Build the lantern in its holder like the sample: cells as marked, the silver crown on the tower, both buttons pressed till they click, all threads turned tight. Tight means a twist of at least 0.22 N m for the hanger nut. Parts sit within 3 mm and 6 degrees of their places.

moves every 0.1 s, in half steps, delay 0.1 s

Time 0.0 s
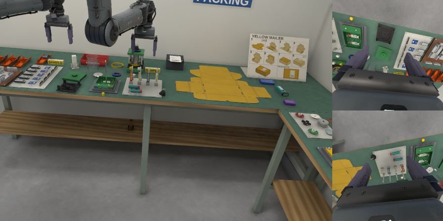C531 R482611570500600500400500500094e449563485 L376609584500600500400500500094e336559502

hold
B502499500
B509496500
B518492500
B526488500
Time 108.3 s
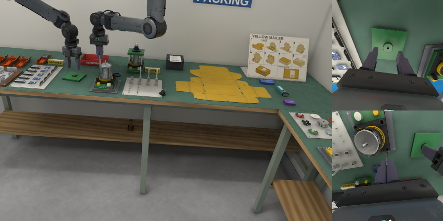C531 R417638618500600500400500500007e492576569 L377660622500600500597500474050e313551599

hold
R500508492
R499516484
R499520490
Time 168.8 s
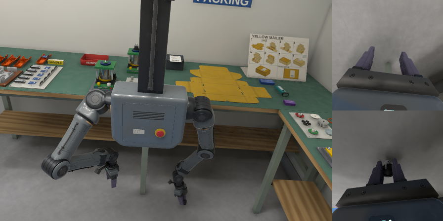C531 R561865561525596486553499585026e584735547 L443808542500600500449500586068e394716475

R474436491527510521500
R457434490538516529500
R450432487541520534500
R450430486544518535500
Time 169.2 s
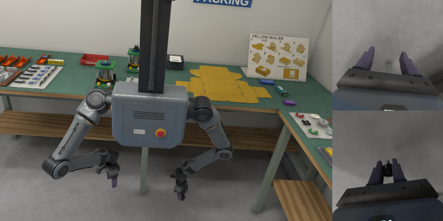C531 R553850560506599509563490577026e605726539 L443808542500600500449500586068e394716475

R450428487546518535500e548468457
R452428491544520535500e528484454
R454426493544520535500
R454424493545518533500
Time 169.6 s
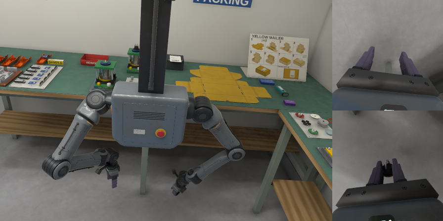C531 R543834557484590541577485562026e613721530 L443808542500600500449500586068e394716475

R455422490547520532500
R455422490545520533500
R457422490545518533500
R459420489547520532500
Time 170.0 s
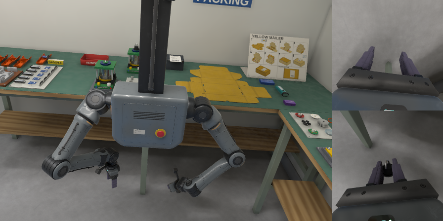C531 R533817555473566570588488546026e608725519 L443808542500600500449500586068e394716475

R459418489546520535500e448526436
R459420487545518533500e446520424
R467434487537516527500e449514427
R476450488528512519500e458508443
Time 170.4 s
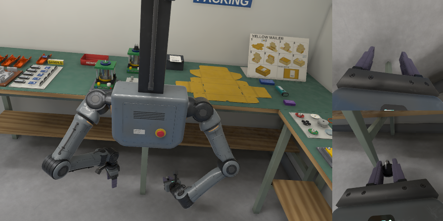C531 R525800552472534590595497531026e597729504 L443808542500600500449500586068e394716476

R488472495516506512500e474502468
R498490501
hold
hold
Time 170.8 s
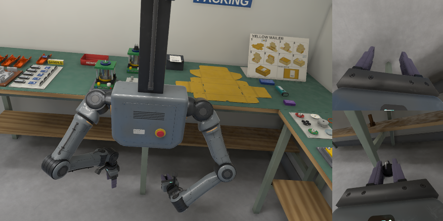C531 R523797552473526593596500528026e594729500 L443808542500600500449500586068e394716476

hold
hold
hold
hold
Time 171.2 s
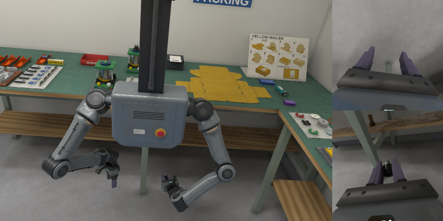C531 R523797551473526593596500528026e594729500 L443808542500600500449500586068e394716476

R500500500
hold
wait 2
L500498500
R500494500 L500494500
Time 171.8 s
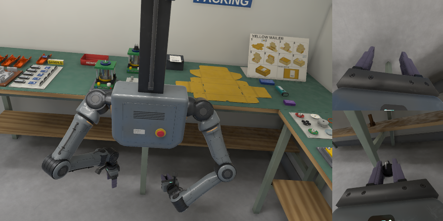C531 R523797551473526593596500528026e594729500 L443808542500600500449500586068e394716476

R501488502e498488501 L500488500e500488500
R500482500e496480499 L500480500e501478502
R500476500e496474499 L500476500e501474502
R500470500e498470499 L500470500e500470500
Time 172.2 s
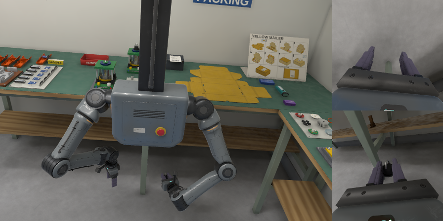C531 R523793552473526593596500528026e594725500 L443805542500600500449500586068e394712475

R500462500e500464500 L500464500e500464500
R500458500e500460500 L500458500e500460500
R500452500e502458499 L500452500e499458498
R500450500e504458501 L500450500e501458496
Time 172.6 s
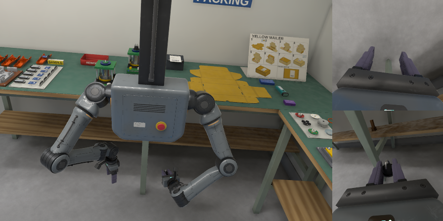C531 R523784552473526593596500528026e594716500 L443796542500600500449500586068e394703475

R500454500e502460499 L500454500e501460498
R500460500e499460498 L500460500e500462500
R500462500e498462499 L500464500e501462502
R500462500e498462501 L500464500e500462500
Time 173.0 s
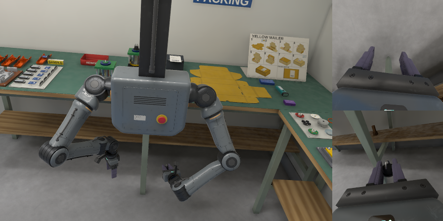C531 R523774551473526593596500528026e595707500 L443786542500600500449500586068e394694475

R500460500e498462501 L500460500e500460500
R500462500e498462499 L500462500e501460502
R500462500e498460499 L500462500e500460500
R500458500e500460500 L500458500e500460500
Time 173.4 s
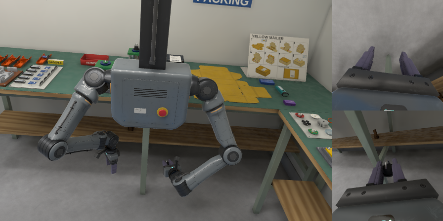C531 R523766552473526593596500528026e595698500 L443777542500600500449500586068e394685475

R500460500e500460500 L500460500e500460500
R500460500e500460500 L500460500e500460500
R500460500e498460501 L500460500e500460500
R500462500e498460501 L500462500e500460500
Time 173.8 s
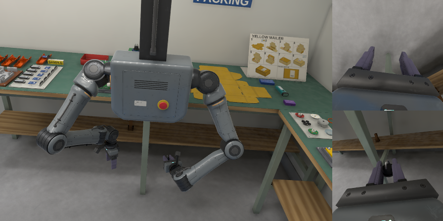C531 R523756551473526593596500528026e595689500 L443768542500600500449500586068e394676475

R500458500e500460500 L500458500e500460500
R500458500e500460500 L500458500e500460500
R500460500e498460499 L500460500e500460500
R500462500e498460499 L500462500e501460502
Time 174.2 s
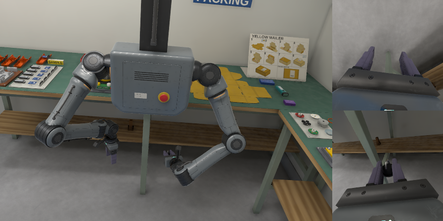C531 R523747551473526593596500528026e595680500 L443759542500600500449500586068e394667475

R500458500e500460500 L500460500e500460500
R500458500e500460500 L500460500e500460500
R500462500e498460501 L500460500e500460500
R500460500e498460501 L500458500e500460500
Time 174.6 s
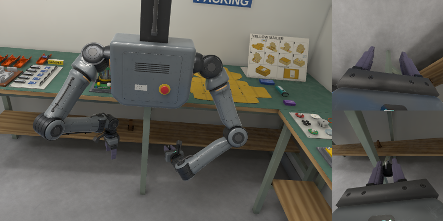C531 R523738551473526593596500528026e595671500 L443749542500600500449500586068e394658475

R500460500e500460500 L500460500e500460500
R501458502e500460500 L500460500e500460500
R500460500e498460499 L500462500e501460502
R500462500e498460499 L500460500e501460502
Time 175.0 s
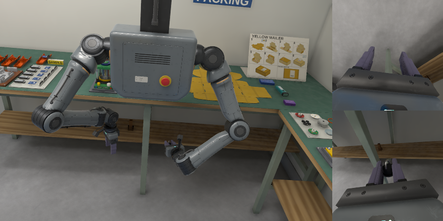C531 R523729552473526593596500528026e595662500 L443740542500600500449500586068e394648475

R500460500e498460499 L500460500e500460500
R500460500e500460500 L500460500e500460500
R500458500e500460500 L500458500e500460500
R500458500e500460500 L500458500e500460500
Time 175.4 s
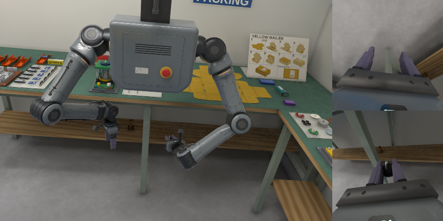C531 R523720552473526593596500528026e595653500 L443731542500600500449500586068e394639475

R500460500e500460500 L500460500e500460500
R500460500e498460501 L500460500e500460500
R500458500e498460501 L500460500e500460500
R500460500e498460499 L500460500e500460500
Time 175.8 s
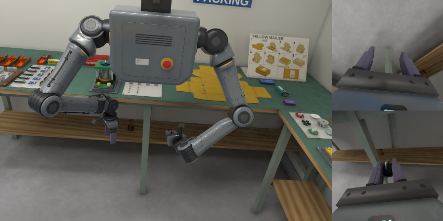C531 R523711552473526593596500528026e595643500 L443722542500600500449500586068e394630475

R500462500e498460499 L500460500e500460500
R500462500e498460499 L500462500e500460500
R500464500e496462499 L500464500e499462502
R500468500e494464500 L500470500e499464504
